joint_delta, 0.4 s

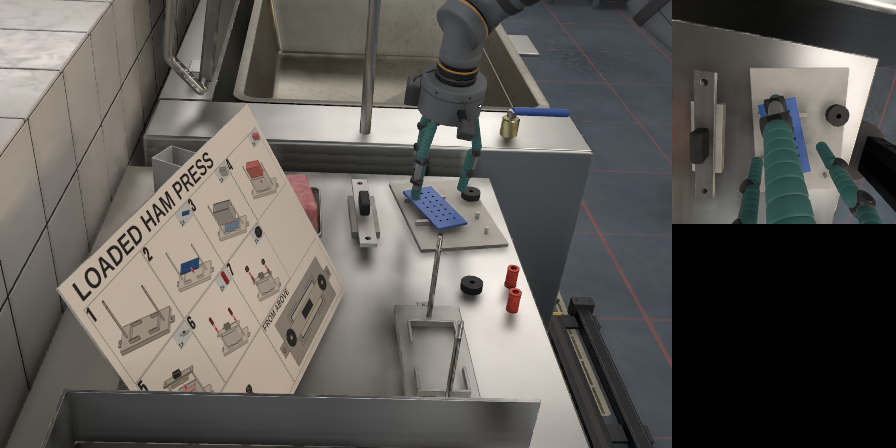R joints 5 33 49 81 -19 51 -10, 575 -328 63, 5 -13 -99, -63 -78 7, 87. Torso joints 795. Base. Camera 800 822 706, -5 -84 -54, -100 3 5

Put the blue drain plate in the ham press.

R493511533508513447516500
